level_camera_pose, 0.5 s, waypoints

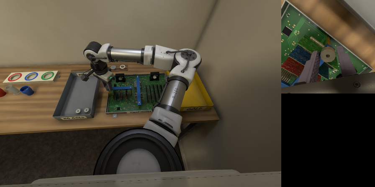R -191 489 399, 0 100 0, -83 0 56, 34. Base. Head -2 54. Camera 1411, 0 81 58, 100 0 0
R452622350500600500417500556034 B500500500 E500500

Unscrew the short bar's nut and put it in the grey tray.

R452622350500600500512500599034
